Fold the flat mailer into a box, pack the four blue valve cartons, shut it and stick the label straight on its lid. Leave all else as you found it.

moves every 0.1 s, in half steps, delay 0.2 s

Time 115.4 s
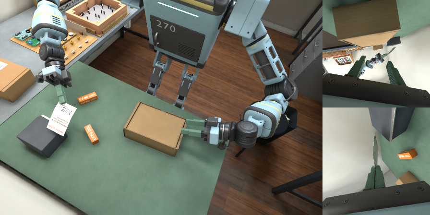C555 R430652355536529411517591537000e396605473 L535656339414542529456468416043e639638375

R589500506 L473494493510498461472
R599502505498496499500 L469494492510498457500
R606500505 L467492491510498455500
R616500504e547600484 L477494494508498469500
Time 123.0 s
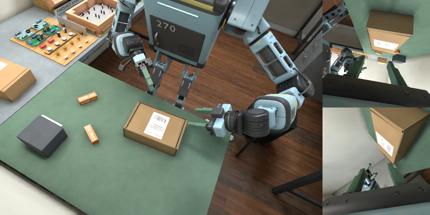C555 R505649379543529414514591538059e454676485 L544647345429559539452500412060e642626370

hold
hold
hold
hold
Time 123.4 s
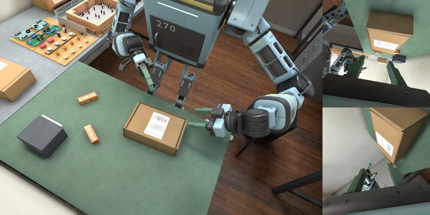C555 R505649379543529414514591538059e454676485 L544647345429559539452500412060e642626370

done
